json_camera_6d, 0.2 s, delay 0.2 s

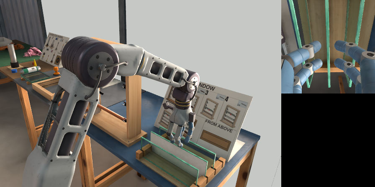R 154 182 910, 0 91 41, 71 -29 65, 22, tips 19 -19 147, 18 19 146, -18 19 147, -18 -19 146. Camera 676, 0 -91 -41
{"arm": {"position": [0.154, 0.182, 0.910], "rotation": [-0.708, -0.287, 0.645, 0.706, -0.287, 0.647], "gripper": 0.022, "thumb": [0.019, -0.019, 0.147], "index": [0.018, 0.019, 0.146], "middle": [-0.018, 0.019, 0.147], "ring": [-0.018, -0.019, 0.146]}}

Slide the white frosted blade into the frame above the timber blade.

{"arm": {"position": [0.154, 0.221, 0.928], "rotation": [-0.708, -0.287, 0.646, 0.706, -0.288, 0.646], "gripper": 0.023, "thumb": [0.019, -0.019, 0.147], "index": [0.018, 0.019, 0.147], "middle": [-0.018, 0.019, 0.147], "ring": [-0.018, -0.020, 0.146]}}
